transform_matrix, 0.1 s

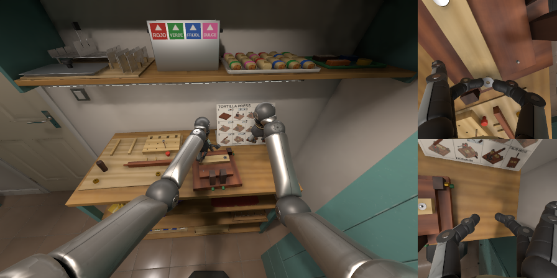R 698 -270 230, 33 -21 -92, 17 -94 28, 27, tips 0 -23 145, 23 101 130, 0 22 147, -23 101 131. L 683 31 101, -3 0 -100, -91 41 3, 14, tips 0 18 128, 23 -84 143, 0 -14 132, -23 -84 143. Base. Head 0 41. Camera 141 -1 725, 75 0 -66, 0 -100 0
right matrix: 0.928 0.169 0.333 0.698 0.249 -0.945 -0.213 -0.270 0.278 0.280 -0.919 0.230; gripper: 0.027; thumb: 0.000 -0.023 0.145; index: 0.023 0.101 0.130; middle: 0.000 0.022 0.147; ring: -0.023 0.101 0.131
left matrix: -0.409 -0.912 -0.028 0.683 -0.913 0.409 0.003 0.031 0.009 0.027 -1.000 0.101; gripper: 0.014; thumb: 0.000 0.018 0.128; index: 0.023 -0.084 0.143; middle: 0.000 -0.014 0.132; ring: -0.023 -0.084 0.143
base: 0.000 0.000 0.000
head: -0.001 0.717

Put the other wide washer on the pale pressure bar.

right thumb: 0.000 -0.024 0.145; index: 0.023 0.103 0.129; ring: -0.023 0.103 0.128
left matrix: -0.409 -0.912 -0.028 0.683 -0.913 0.409 0.003 0.030 0.009 0.026 -1.000 0.100; gripper: 0.000; thumb: 0.000 0.011 0.125; index: 0.023 -0.088 0.141; middle: 0.000 -0.003 0.126; ring: -0.023 -0.088 0.141
